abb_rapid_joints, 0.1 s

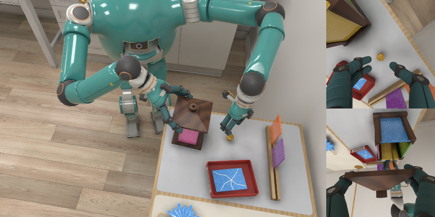R joints 102 33 -29 96 71 -85 -85, 572 85 988, 28 66 -70, -92 40 0, 110, tips 0 -65 145, 12 60 146, -12 63 147. L joints 135 74 -102 86 -70 81 153, 588 280 873, 2 -1 -100, -45 89 -1, 40, tips 0 29 145, 12 -28 147, -12 -28 146. Torso joints 330. Base. Camera 1018 -67 1691, -55 11 -83, 17 98 1
T_ROB_R: MoveAbsJ [101.8,33.1,-28.8,96.1,71.2,-85.4,-84.7], vmax, fine, tool0;
T_ROB_R: g_MoveTo 109.8;
T_ROB_R: Set_thumb [0.0,-65.2,145.3];
T_ROB_R: Set_index [11.5,60.0,146.4];
T_ROB_R: Set_middle [-11.5,63.4,146.9];
T_ROB_L: MoveAbsJ [134.7,74.1,-101.8,86.0,-70.3,81.3,153.1], vmax, fine, tool0;
T_ROB_L: g_MoveTo 39.8;
T_ROB_L: Set_thumb [0.0,28.8,145.1];
T_ROB_L: Set_index [11.5,-28.3,146.6];
T_ROB_L: Set_middle [-11.5,-27.8,146.5];
Set_torso [330.1];
Set_base [0.0,0.0,0.0];

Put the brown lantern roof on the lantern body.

T_ROB_R: MoveAbsJ [100.5,32.2,-30.1,102.5,69.5,-86.0,-78.9], vmax, fine, tool0;
T_ROB_R: g_MoveTo 94.8;
T_ROB_R: Set_thumb [0.0,-32.7,147.4];
T_ROB_R: Set_index [11.5,36.5,149.3];
T_ROB_R: Set_middle [-11.5,34.1,148.8];
T_ROB_L: MoveAbsJ [132.1,72.7,-102.4,84.7,-71.5,79.3,154.1], vmax, fine, tool0;
T_ROB_L: g_MoveTo 40.2;
T_ROB_L: Set_thumb [0.0,28.9,145.1];
T_ROB_L: Set_index [11.5,-29.0,146.2];
T_ROB_L: Set_middle [-11.5,-27.6,146.4];
Set_base [0.2,0.0,0.0];
